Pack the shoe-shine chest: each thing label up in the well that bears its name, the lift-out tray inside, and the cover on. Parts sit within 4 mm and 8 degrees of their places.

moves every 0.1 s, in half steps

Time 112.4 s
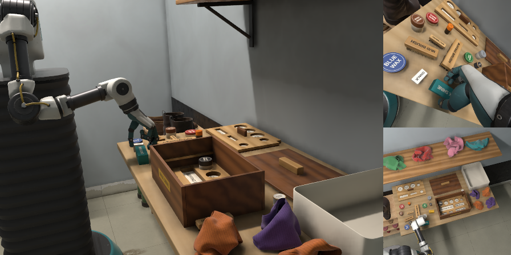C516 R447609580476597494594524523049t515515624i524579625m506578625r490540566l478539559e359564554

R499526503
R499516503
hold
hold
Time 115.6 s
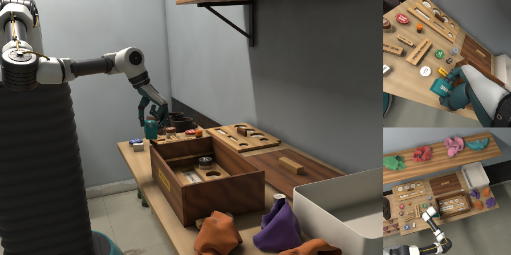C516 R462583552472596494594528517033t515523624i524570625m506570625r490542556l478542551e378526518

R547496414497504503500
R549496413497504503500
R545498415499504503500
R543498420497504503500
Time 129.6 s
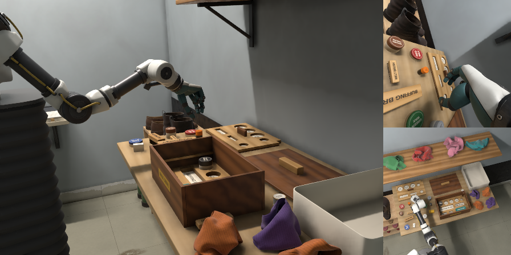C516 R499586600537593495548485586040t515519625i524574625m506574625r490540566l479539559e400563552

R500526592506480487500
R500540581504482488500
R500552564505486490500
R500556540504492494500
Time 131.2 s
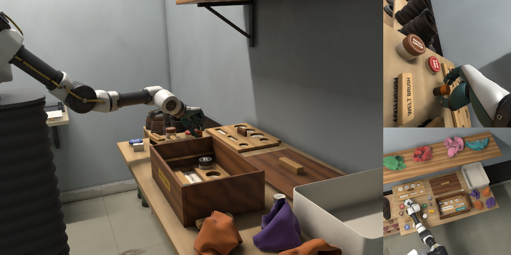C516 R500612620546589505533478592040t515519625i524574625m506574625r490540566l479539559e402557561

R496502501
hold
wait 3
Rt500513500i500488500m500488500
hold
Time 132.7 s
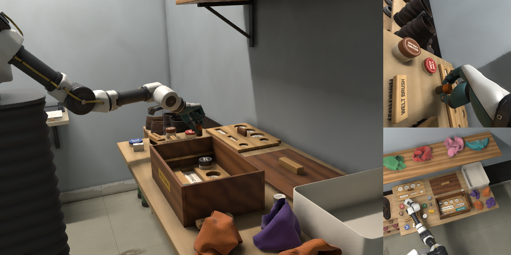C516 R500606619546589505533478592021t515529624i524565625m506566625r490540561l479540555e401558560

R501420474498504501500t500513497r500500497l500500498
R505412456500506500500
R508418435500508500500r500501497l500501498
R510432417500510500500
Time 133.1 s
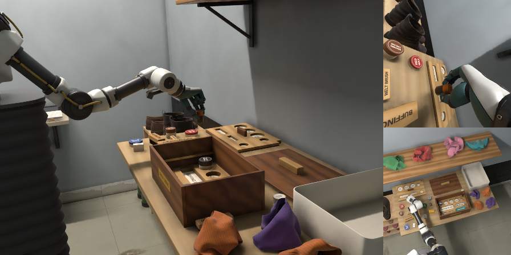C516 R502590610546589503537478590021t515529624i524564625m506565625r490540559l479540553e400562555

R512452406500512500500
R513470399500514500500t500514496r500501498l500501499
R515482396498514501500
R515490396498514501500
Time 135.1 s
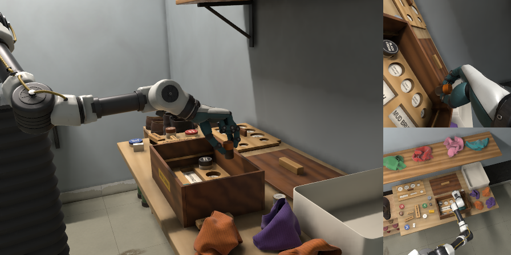C516 R519585494540589480578478559021t515529624i524564625m506565625r490543556l478542551e402547474

R511548415497512499500
R508564435500510500500
R505572456500506500500
R500566478
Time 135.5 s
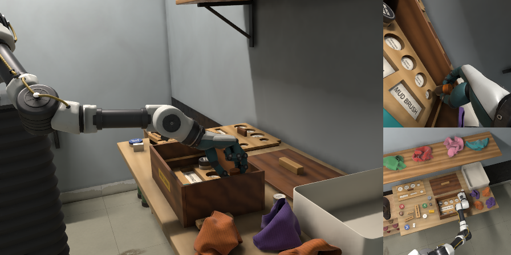C516 R521599478539589477582478553021t515529624i524564625m506565625r490543556l478542551e404548477

R498544494497502499500
R496516500
R496498501
hold
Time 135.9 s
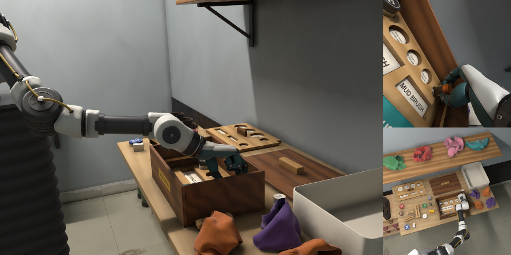C516 R521605477539589475582478553021t515529624i524564625m506565625r490543556l478542551e405551480

hold
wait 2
Rt500514496i500495499m499493498
hold
hold
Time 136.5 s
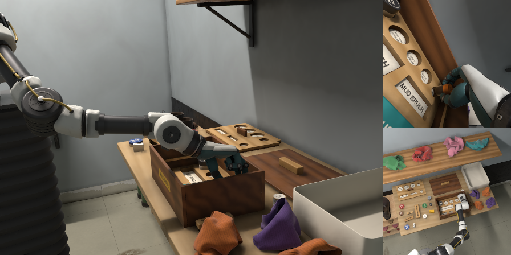C516 R521605477539589475582479553021t515529624i524564625m506566625r490543556l478542551e405551481

R495496504498500505500
R493500505495500510500
R495502504496500508500
R497502503
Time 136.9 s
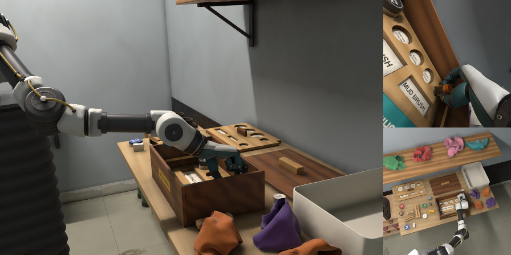C516 R521606477535590474583484553021t514529624i524564625m506566625r490543556l478542551e406551482

R496506501
R496508501500500500500
R496508501
R496508501
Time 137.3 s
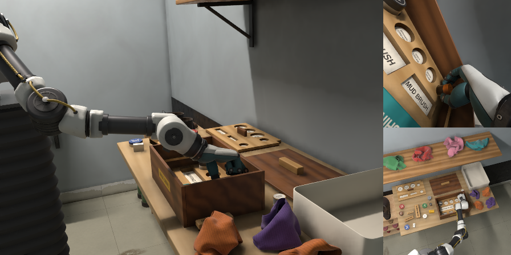C516 R521609477534590474583484553021t514529624i524564625m506566625r490543556l478542551e407551484

R497508503
R497506503
hold
R496496501
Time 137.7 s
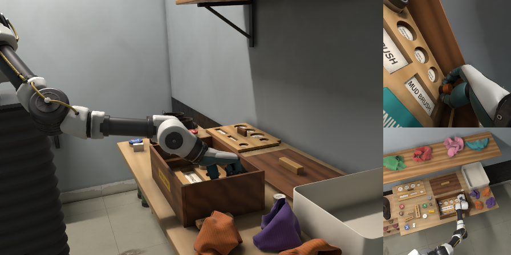C516 R521611477534590474583484553021t514529624i524564625m506566625r490543556l478542551e407552485

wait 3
Rt501510497i499496499m500494498
Rt500503499i500499499m500498499
Rt500499500i500501500m500501500
Rt500497500i500503500m500503500
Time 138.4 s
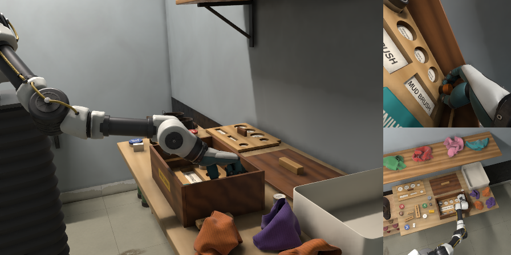C516 R521611477534590474583484553023t514528624i525564625m506566625r490543556l478542551e407552485

Rt500495500i500505500m500505500
Rt500496500
Ri500503500m500502500r500499502l500499501
Rr500498504l500499503
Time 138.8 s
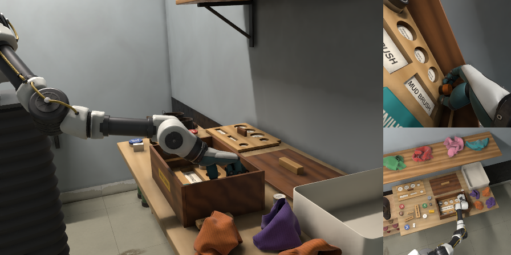C516 R521611477534590474583484553032t514524624i525569625m506571625r490543556l478542551e407552485

R496494501t501499500i499501500r500496505l500499504
R496484501m501500500r500498506l501498506
R496470501
R496458501r500501503l500500503
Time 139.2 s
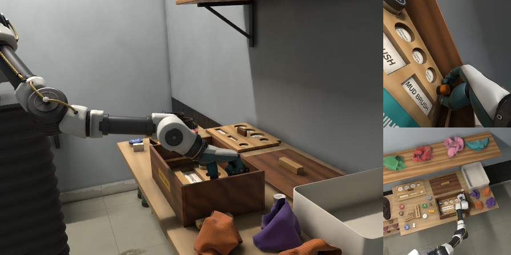C516 R521609477534590474583484553033t515523624i524570625m506571625r490540562l478540556e406551483

R497448503r500500502l500500502
R495436504r500500502
R493424509501498502500r500500502l501499502
R487424522501494504500
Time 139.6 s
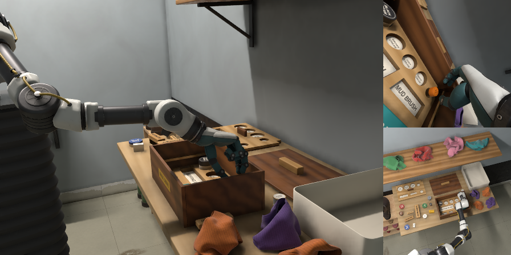C516 R520595478534590474583484554033t515523624i524570625m507571625r490540565l478539559e405547476

R481432539504490505500
R473450559505484507500
R466466575503480507500
R464484580504480509500
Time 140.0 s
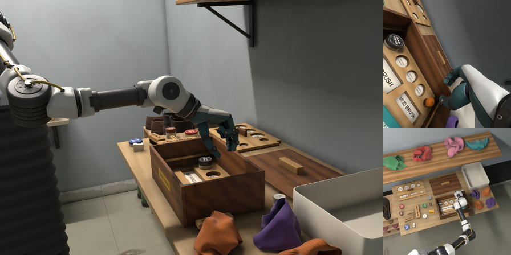C516 R515585490533592479577486562033t515523624i524570625m507571625r490540566l479539560e403541469

R464492582504480511500
R467496572504482509500
R473496559500484506500
R483498534501490504500
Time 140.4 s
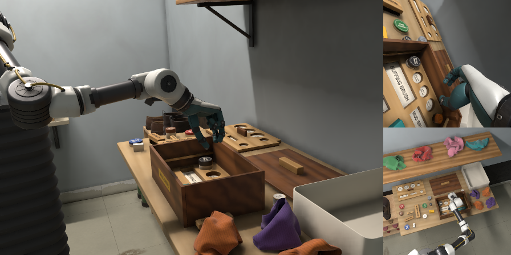C516 R508584506529594485569490572033t515523624i524570625m507571625r490540566l479539560e402543471

R494496513
hold
hold
hold
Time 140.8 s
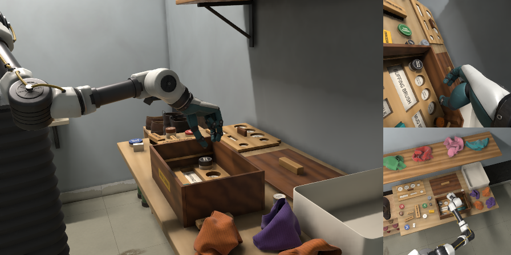C516 R508584507529595486568490573033t515523624i524570625m507571625r490540566l479539560e402543471

hold
B497502500
B488510500
B477519501
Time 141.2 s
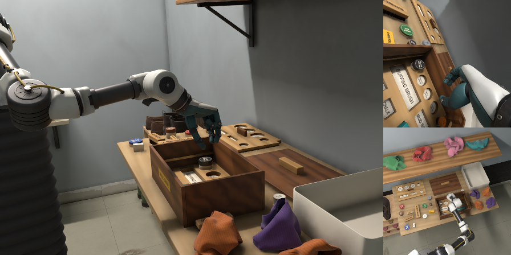C516 R506585507528595486568490573033t515523624i524570625m507571625r490540566l479539560e400543471

B468526501
B464529500
R493494498500500500500 B464529500
R502500499 B471524500
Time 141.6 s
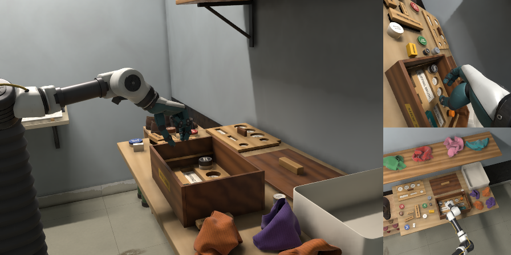C516 R483583510529595486567490573033t515523624i524570625m507571625r490540566l479539560e381543473

B482514500
hold
hold
hold
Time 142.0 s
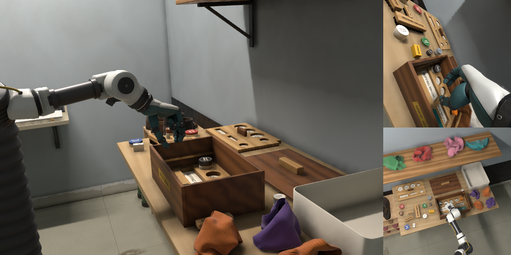C516 R481584510529595486568490573033t515523624i524570625m507571625r490540566l479539560e376544475

hold
hold
hold
hold
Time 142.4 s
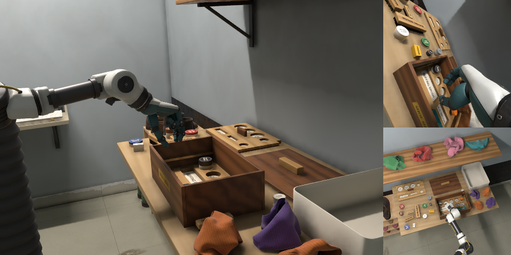C516 R480584511529595486567490573033t515523624i524570625m507571625r490540566l479539560e375543474

hold
hold
hold
R486496531500492504500i500501500
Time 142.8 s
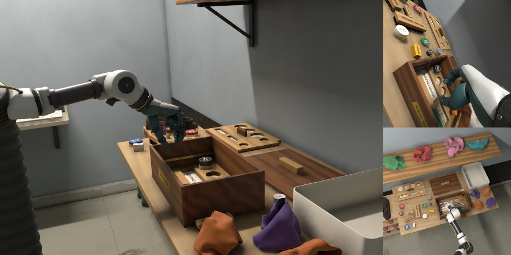C516 R481584511529595486568490573033t515523624i524570625m507571625r490540566l479539560e375543474

R472494562500484506500
R462494582501480508500
R457496591500476511500
R457496597499474513500
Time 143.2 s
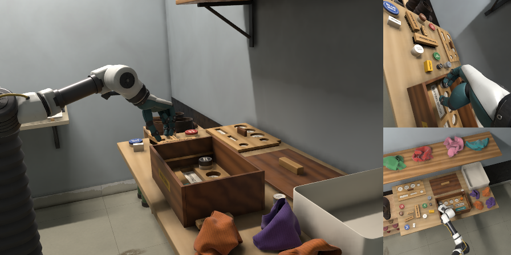C516 R472584529523597490555495584033t515523624i524571625m507571625r490540566l479539560e376550481

R457498602499472513500
R457498602499472513500
R456496600499474513500
R457496597496474512500
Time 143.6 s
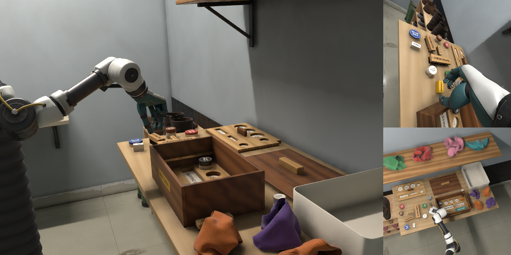C516 R463584551515599493537501593033t515523624i524571625m507571625r490540566l479539560e379559499

R456496600496472512500
R457496602496472512500
R457498602494472513500
R455504598493474511500
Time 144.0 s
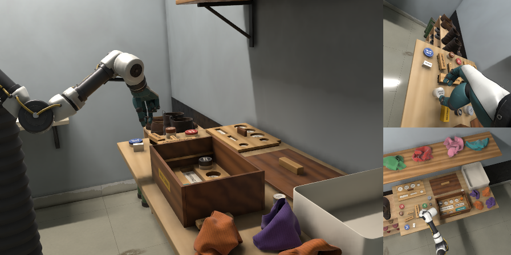C516 R454585573508599492516507598033t515523624i524571625m507571625r490540566l479539560e381564524

R455510598493474511500
R457522595493474509500
R459536590493474509500
R466556575494478507500
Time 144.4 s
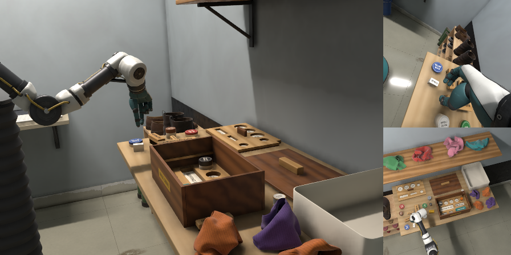C516 R445592593502599487495513599033t515523624i524571625m507571625r490540566l479539560e378563546

R474566557495484504500
R482566532499492503500
R490554514500496500500
R495532504
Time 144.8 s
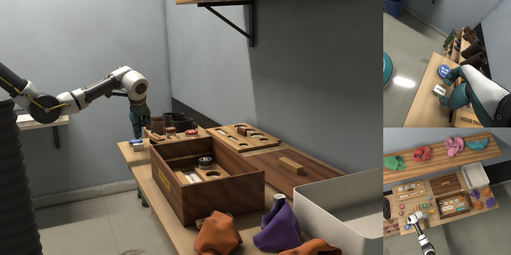C516 R442606600501599486489514598033t515523624i524571625m507571625r490540566l479539560e375563553

hold
hold
hold
R498506501
R498516501
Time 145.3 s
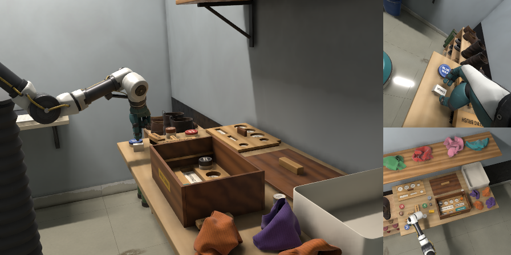C516 R442606600502599486489514598033t515523624i524571625m507571625r490540566l479539560e374563553

R496522500
R496522500
R498520501
R498518501
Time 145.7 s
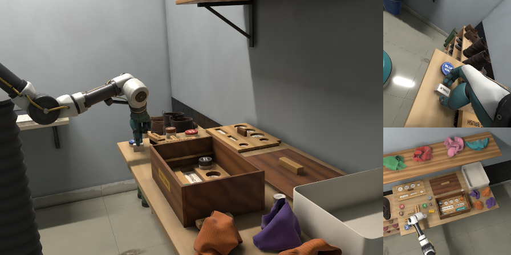C516 R442612600502599486489514598033t515523624i524571625m507571625r490540566l479539560e374564553

R498510501
hold
hold
Rt500506500i500495500m500494500
Rt500512500i500489500m500488500
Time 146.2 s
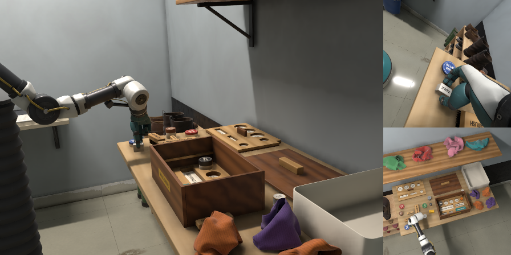C516 R442614600502599486489514598032t515524624i524570625m507570625r490540566l479539560e374564553

Rm500488500
Rt500510500i500490500m500495500
Rt500503499i500501500m500499499l500500499
Rt501509496i499499498m499497497r500500498l500500498
